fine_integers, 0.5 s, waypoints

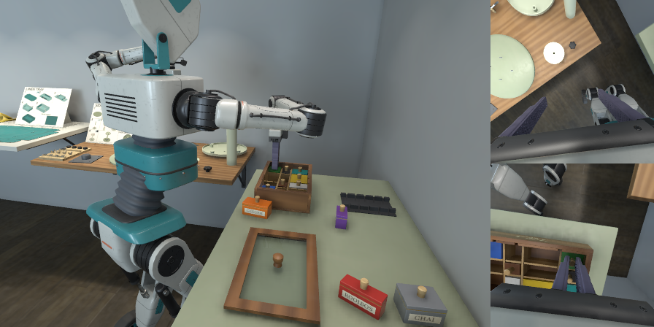R 480 -200 69, 1 0 -100, 90 44 0, 15. L 359 320 276, 0 0 -100, 0 -100 0, 128. Camera -531 -839 480, 74 59 -32, 62 -78 2
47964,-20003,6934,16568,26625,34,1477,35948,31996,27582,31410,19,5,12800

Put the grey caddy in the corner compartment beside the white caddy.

47958,-19989,6549,16609,26687,24,2977,35987,31949,27583,31410,10,6,12800
